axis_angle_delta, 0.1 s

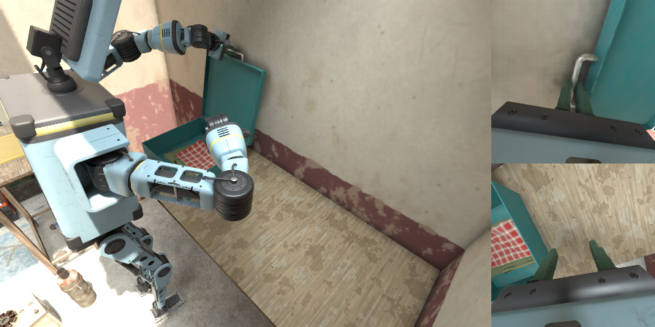R 393 -274 244, 20 -3 -98, -14 -99 0, 61. L 723 90 512, 88 2 -47, -47 0 -88, 10. Base. Camera -82 -854 924, 52 54 -66, 74 -68 2

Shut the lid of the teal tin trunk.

right position: 0.0 0.0 0.0
left position: -0.6 0.0 0.0; rotation: 0.31 0.78 0.54 0.2; gripper: 0.0
base: 0.0 0.0 0.0
